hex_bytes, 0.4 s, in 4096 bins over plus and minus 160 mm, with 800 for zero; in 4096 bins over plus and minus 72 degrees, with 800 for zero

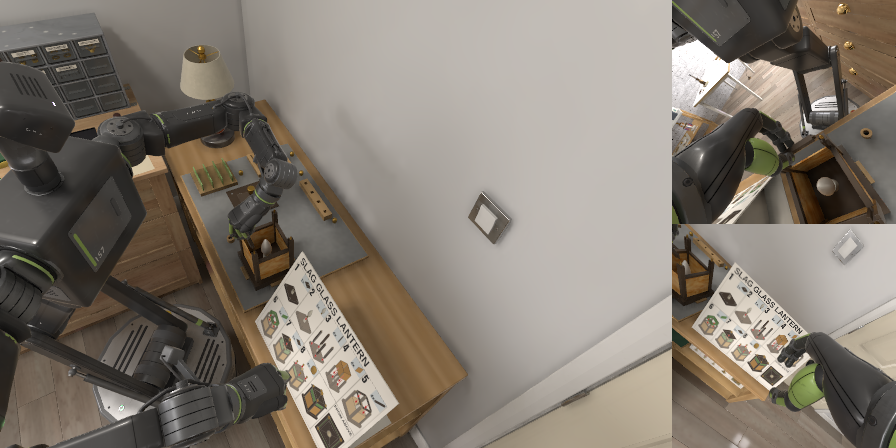R -77 787 214, 0 100 1, 77 -1 64, 41, tips 15 19 124, 24 75 126, 6 75 125, -10 41 66, -22 39 59. L -176 915 677, 0 100 1, 87 -1 49, 4, tips 16 -36 125, 24 -56 125, 7 -56 125, -9 -41 59, -20 -38 54. Base. Camera 1130, 6 78 62, 100 -8 0

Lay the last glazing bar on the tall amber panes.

80080080080080080091B800800800800800800800800800800800800800800800818809897802807801FFF800800800800800800800800800800800800800800800800800800
